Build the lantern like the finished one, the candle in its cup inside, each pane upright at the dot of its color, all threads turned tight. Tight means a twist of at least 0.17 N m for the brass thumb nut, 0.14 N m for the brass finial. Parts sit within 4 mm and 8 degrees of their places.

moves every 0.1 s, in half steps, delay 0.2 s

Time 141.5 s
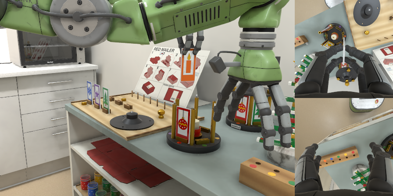C515 R549543366500600500467500594126t518426647i518574647m482574647r482426647e472493365 L534514461499600501473499596000t518507646i518493646m482493646r482507647e460471459

L496522501
Le503526501
hold
hold
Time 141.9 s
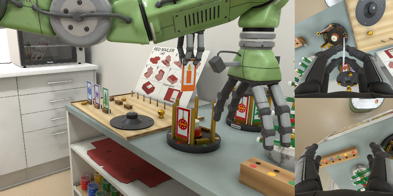C515 R549543366500600500467500594126t518426647i518574647m482574647r482426647e472493365 L535522460499600500473500596000t518507646i518493646m482493646r482507647e459476459

Le502510499
L497498503
L497504503
L495518504499498498500
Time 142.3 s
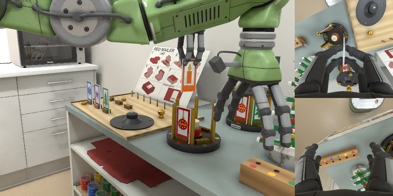C515 R549543366500600500467500594126t518426647i518574647m482574647r482426647e472493365 L535522460500600500473500596000t518507646i518493646m482493646r482507647e460477459

L494536502
L496558501501498497500
L496576501
L496582501
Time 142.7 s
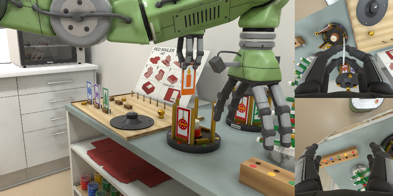C515 R549543366500600500467500594126t518426647i518574647m482574647r482426647e472493365 L535526460500600500472500596000t518507646i518493646m482493646r482507647e459480459

L496580501
L498568501
L498550501
L496532499
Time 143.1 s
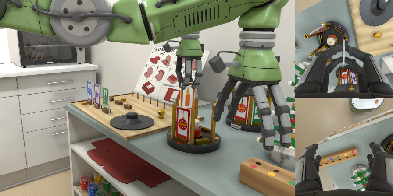C515 R549543366500600500467500594126t518426647i518574647m482574647r482426647e472493365 L535544460500600500472500596000t518507646i518493646m482493646r482507647e457490459

L496520499
L496514501
L498514501
L498514501
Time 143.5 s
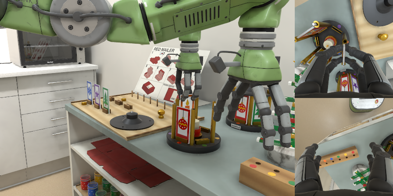C515 R549543366500600500467500594126t518426647i518574647m482574647r482426647e472493365 L534552460501600501472500596000t518507646i518493646m482493646r482507647e456494459

L498512501
hold
hold
hold
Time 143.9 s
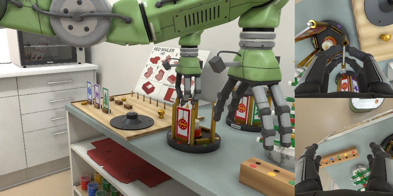C515 R549543366500600500467500594126t518426647i518574647m482574647r482426647e472493365 L535556460501600501472500596000t518507646i518493646m482493646r482507647e457495459

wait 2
L496498501
hold
L497498503
hold
L496500501
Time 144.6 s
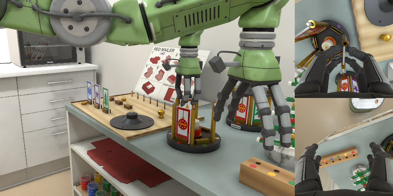C515 R549543366500600500467500594126t518426647i518574647m482574647r482426647e472493365 L534556460501600501472500596000t518507646i518493646m482493646r482507647e456495459

hold
Lt500492496i500512494m500513494r500486493
Lt500498499i500503499m500503499r500496499
Lt500501500i500499500m500499500r500501500
Lt500501500i500499500m500499500r500501500
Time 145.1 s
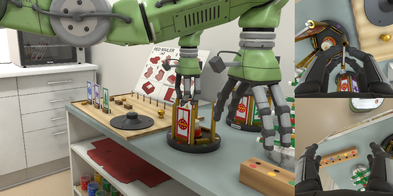C515 R549543366500600500467500594126t518426647i518574647m482574647r482426647e472493365 L534556460501600500472500596000t518508646i518493646m482493646r482507647e456496459

Lt500502500i500498500m500499500r500502500
Lt500502500i500498500m500498500r500502500
Lt500506500i500494500m500494500r500507500
Lt500505500r500506499
hold
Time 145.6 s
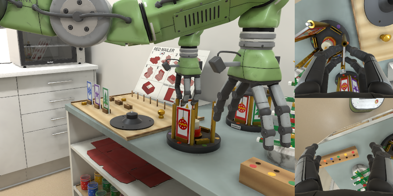C515 R549543366500600500467500594126t518426647i518574647m482574647r482426647e472493365 L534556460501600501472500596004t518510646i518491647m482490647r482509647e456496459

hold
L498490501r500501500
L498470501
L495448504
